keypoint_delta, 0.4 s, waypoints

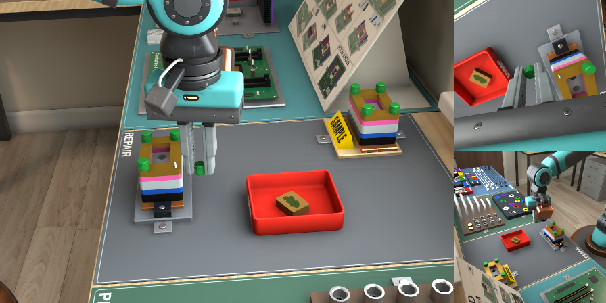R -48 411 606, 0 100 0, -99 0 14, 14. Camera 506, -2 55 84, 100 3 0

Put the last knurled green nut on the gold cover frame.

R471495527480501520522501480
